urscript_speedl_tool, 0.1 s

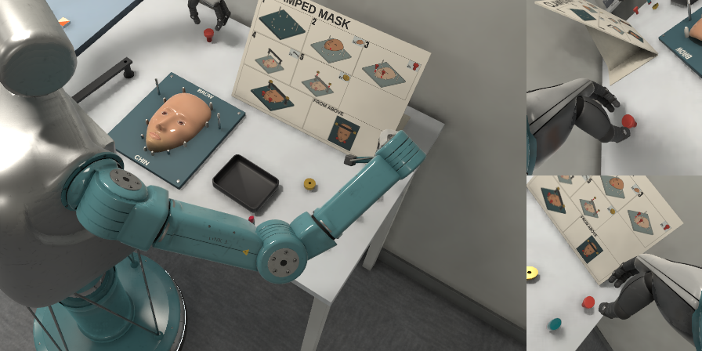R 274 1041 688, 0 100 0, 27 0 96, 44, tips 15 17 124, 24 76 125, 6 76 125. L -129 1088 1178, 0 100 0, -96 0 27, 44, tips 16 -17 125, 24 -76 125, 7 -76 125. Base. Camera 1154, 1 84 54, 100 -2 0

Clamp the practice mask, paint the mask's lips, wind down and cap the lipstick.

speedl(in_tool([0.000, 0.000, 0.000, 0.00, 0.00, 0.00]), a=5) # right
rq_move(139) # right
set_thumb([0.000, 0.000, 0.000]) # right
set_index([0.000, 0.000, 0.000]) # right
set_middle([0.000, 0.000, 0.000]) # right
speedl(in_tool([0.001, -0.008, 0.081, -0.01, -0.03, 0.00]), a=5) # left
rq_move(153) # left
set_thumb([0.000, -0.019, -0.005]) # left
set_index([0.000, 0.010, -0.005]) # left
set_middle([0.000, 0.011, -0.005]) # left
set_base([0.000, 0.000, 0.00])
